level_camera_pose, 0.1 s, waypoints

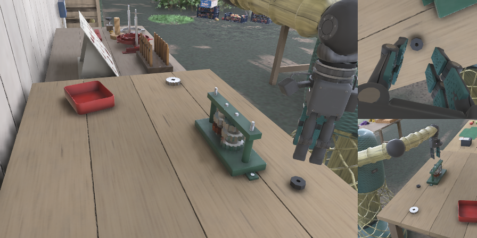R 271 312 445, 0 100 -1, 34 1 94, 42. Base. Camera 418, 2 50 86, 100 -4 0
R568578361500600499534501594042 B500500500

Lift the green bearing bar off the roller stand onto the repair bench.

R563569366500600499554501584047
